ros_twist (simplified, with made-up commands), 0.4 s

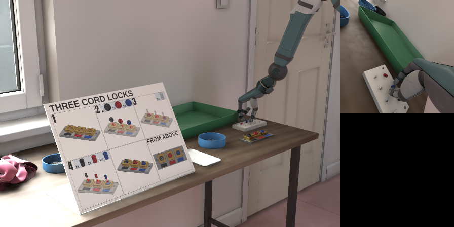R 579 -122 31, 0 0 -100, 97 -26 0, 6, tips 15 32 124, 15 62 125, 6 44 79. Base. Camera 551 1752 563, 18 -95 -27, -98 -18 0

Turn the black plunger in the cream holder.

twist: {linear: {x: -0.025, y: -0.032, z: 0.021}, angular: {x: 0.00, y: 0.00, z: -0.08}}
gripper: {position: 0.006}
thumb: {thumb_x: 0.000, thumb_y: 0.000, thumb_z: 0.000}
index: {index_x: 0.000, index_y: 0.000, index_z: 0.000}
middle: {middle_x: 0.000, middle_y: 0.000, middle_z: -0.005}
cmd_vel: {linear: {x: 0.000, y: 0.000}, angular: {z: 0.000}}
